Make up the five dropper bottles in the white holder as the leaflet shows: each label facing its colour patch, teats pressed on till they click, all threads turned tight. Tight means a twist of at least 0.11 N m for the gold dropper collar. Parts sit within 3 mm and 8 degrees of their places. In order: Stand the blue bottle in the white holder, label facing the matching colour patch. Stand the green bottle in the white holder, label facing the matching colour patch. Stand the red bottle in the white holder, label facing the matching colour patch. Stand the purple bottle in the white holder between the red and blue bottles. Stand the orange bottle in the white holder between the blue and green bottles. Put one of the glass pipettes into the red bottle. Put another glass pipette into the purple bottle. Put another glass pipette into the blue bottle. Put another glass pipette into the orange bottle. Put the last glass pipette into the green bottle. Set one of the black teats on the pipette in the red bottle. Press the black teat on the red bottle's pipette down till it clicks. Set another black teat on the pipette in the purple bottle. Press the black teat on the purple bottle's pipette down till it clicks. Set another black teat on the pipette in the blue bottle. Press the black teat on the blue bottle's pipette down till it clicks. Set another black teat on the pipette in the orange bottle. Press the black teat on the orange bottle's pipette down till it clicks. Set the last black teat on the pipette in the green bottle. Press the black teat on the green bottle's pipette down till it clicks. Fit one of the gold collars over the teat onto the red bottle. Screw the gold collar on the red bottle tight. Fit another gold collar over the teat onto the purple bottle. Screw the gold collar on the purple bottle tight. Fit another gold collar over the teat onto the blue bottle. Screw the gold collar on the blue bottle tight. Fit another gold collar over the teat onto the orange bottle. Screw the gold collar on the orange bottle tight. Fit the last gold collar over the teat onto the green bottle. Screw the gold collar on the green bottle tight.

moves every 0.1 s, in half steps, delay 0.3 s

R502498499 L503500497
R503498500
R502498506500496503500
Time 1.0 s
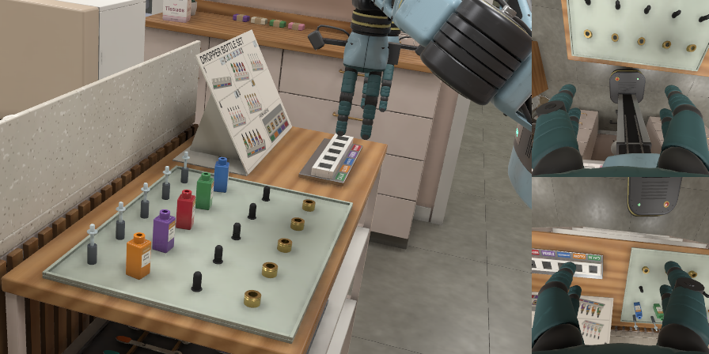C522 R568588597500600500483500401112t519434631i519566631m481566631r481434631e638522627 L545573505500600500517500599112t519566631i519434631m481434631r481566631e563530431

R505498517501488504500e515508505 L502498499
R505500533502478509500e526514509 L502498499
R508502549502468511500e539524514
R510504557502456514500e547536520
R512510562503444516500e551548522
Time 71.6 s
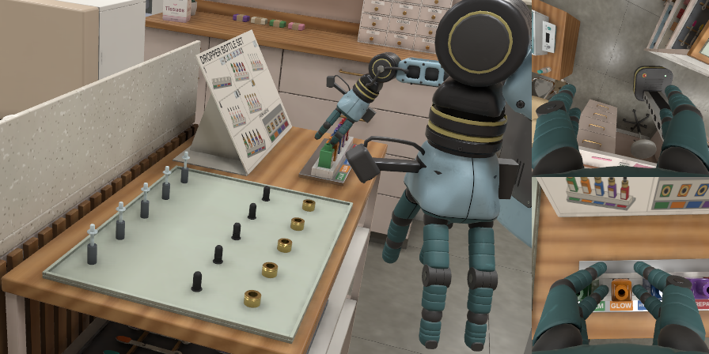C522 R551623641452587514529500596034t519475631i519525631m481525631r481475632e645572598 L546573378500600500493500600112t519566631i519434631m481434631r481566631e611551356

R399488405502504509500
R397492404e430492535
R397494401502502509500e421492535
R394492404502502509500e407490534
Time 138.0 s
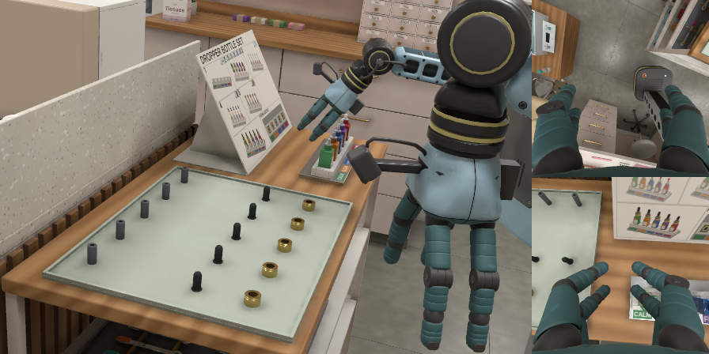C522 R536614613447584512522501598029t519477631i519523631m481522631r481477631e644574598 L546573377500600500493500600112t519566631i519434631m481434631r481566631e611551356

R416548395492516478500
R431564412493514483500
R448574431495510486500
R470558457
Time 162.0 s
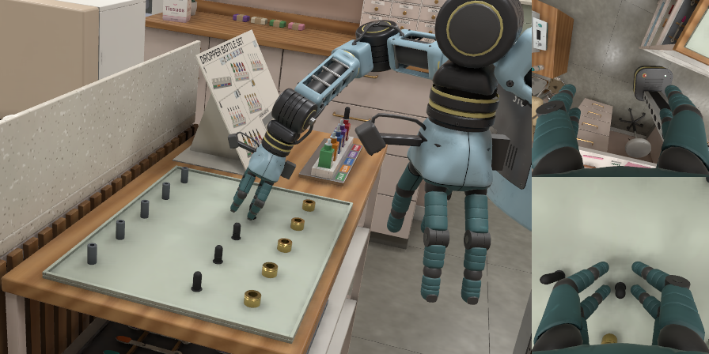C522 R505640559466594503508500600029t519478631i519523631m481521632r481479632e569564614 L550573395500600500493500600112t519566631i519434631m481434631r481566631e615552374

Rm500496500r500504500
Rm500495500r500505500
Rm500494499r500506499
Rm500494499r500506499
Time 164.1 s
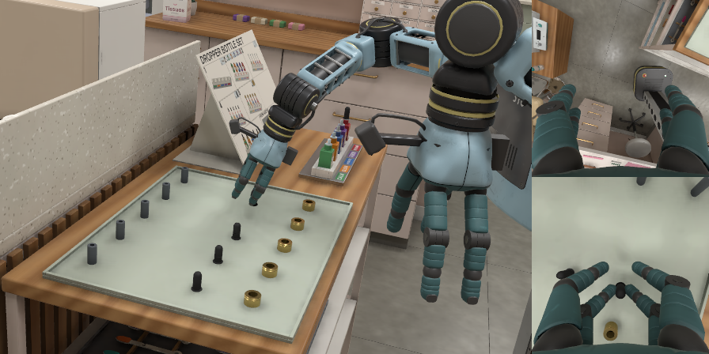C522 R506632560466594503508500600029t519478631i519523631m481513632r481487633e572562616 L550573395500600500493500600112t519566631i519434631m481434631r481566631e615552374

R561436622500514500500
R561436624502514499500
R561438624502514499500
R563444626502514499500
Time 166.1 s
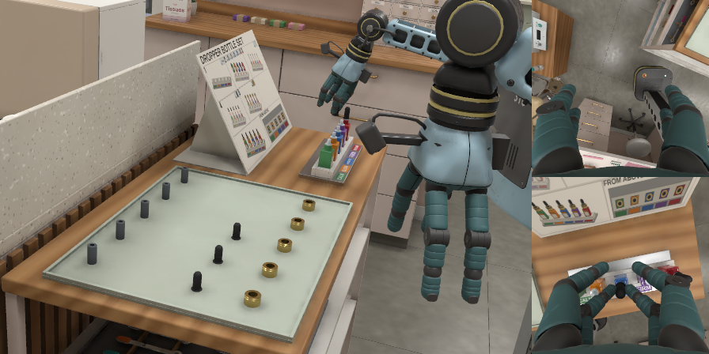C522 R555611663470594515548501588029t519478631i519523631m481513632r481487632e640569621 L550573395500600500493500600112t519566631i519434631m481434631r481566631e615551374

hold
hold
hold
hold
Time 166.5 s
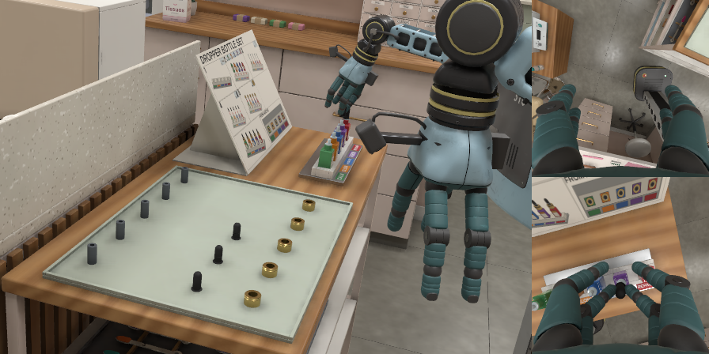C522 R560615671470594517550500586029t519478631i519523631m481513632r481487632e640570621 L550573395500600500493500600112t519566631i519434631m481434631r481566631e615551374

hold
hold
R500498497
hold
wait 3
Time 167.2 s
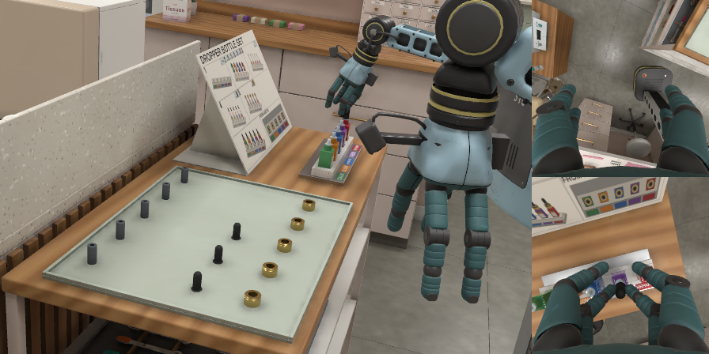C522 R560615671470594517551500586029t519478631i519523631m481513632r481487632e640570621 L550573395500600500493500600112t519566631i519434631m481434631r481566631e615551374

R502506499
R502516499
R502524499
R503524500
R503518500
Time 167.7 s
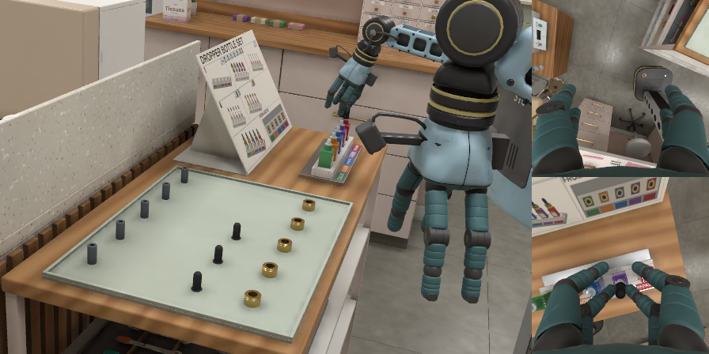C522 R560615671470594518551500586029t519478631i519523631m481513632r481487632e640570621 L550573395500600500493500600112t519566631i519434631m481434631r481566631e615551374

hold
hold
hold
hold
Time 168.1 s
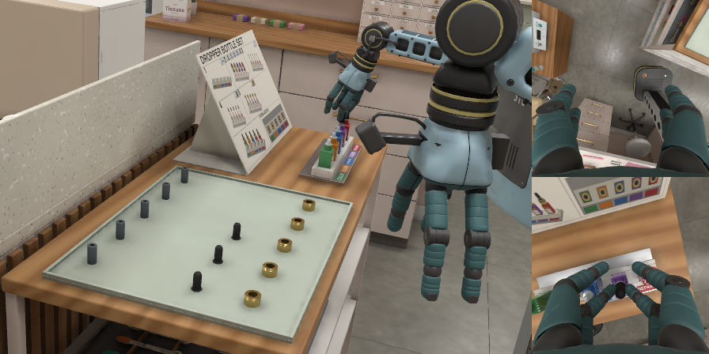C522 R560619671470594517551500586029t519478631i519523631m481513632r481487632e640570621 L550573395500600500493500600112t519566631i519434631m481434631r481566631e615551374

Rt500516499i500490500m500511500r500489500
Rm500510499r500491499
Ri500489500r500492498
Ri500489499m500506499r500493499
Rt500501500i500492499m500502500r500497500
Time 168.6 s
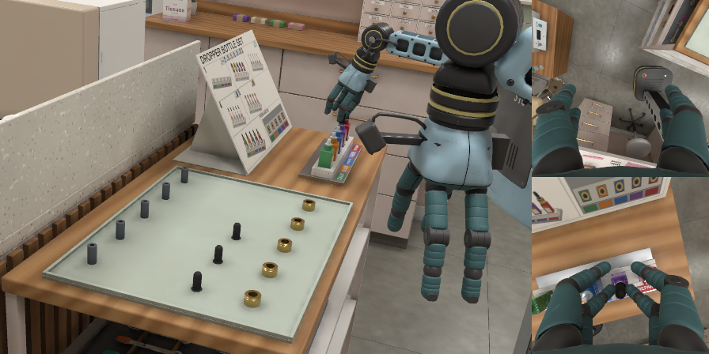C522 R560619671470594517551500586012t519488631i519517631m481519632r481482632e641570621 L550573395500600500493500600112t519566631i519434631m481434631r481566631e615551374

Rm500500499r500499500
Rm500499500
hold
hold
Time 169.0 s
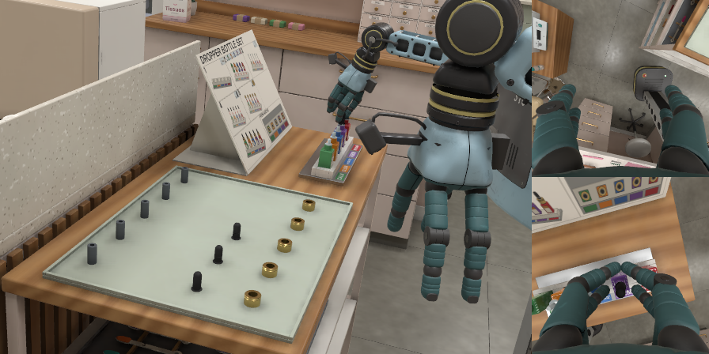C522 R560619671470594517551500586000t519493631i519507631m481523631r481477631e641570621 L550573395500600500493500600112t519566631i519434631m481434631r481566631e615551374

R510492494494500490500
R519484489486500478500
R527478485481500469500
R528474483480500465500
R528474483478500463500
R528476483480500465500
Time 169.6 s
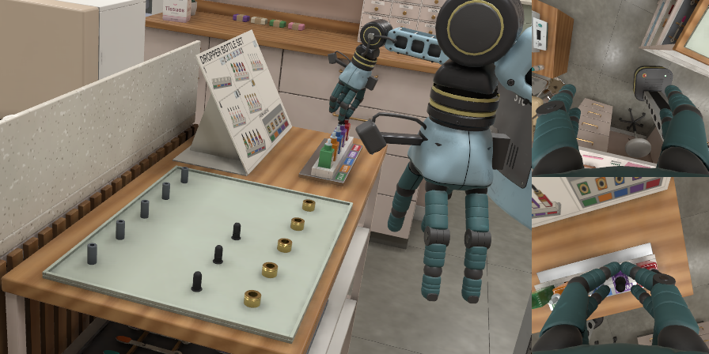C522 R562617670479597512551500586000t519493631i519507631m481523631r481477631e638568622 L550573395500600500493500600112t519566631i519434631m481434631r481566631e615551374

R519482489485500473500
Re477498507
hold
hold
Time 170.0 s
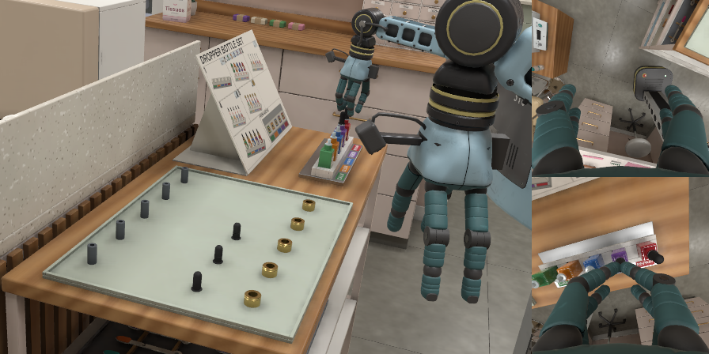C522 R566614667495600502551500586000t519493631i519507631m481523631r481477631e633565624 L550573395500600500493500600112t519566631i519434631m481434631r481566631e615551374

hold
R503498497
hold
hold
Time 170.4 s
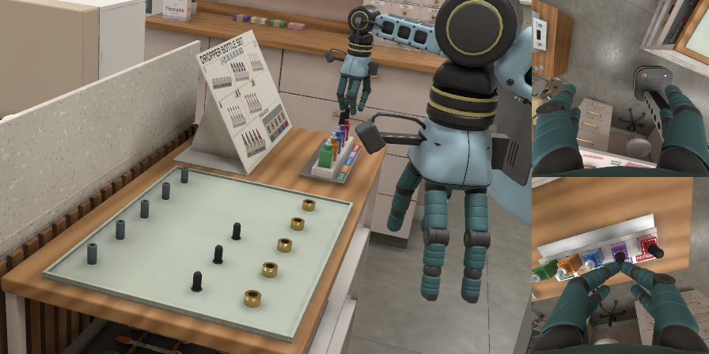C522 R567613667500600500551500586000t519493631i519507631m481523631r481477631e631565625 L550573395500600500493500600112t519566631i519434631m481434631r481566631e615551374

R503506500
R503516500
R503524500
R502528499
R502528499
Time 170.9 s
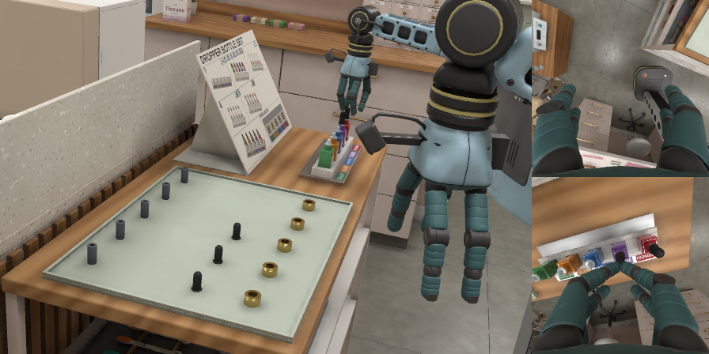C522 R567614667500600500551500586000t519493631i519507631m481523631r481477631e631565625 L550573395500600500493500600112t519566631i519434631m481434631r481566631e615551374

R503530497
Ri500497500
R501522504t500501501i500496500
R502502506t500500502
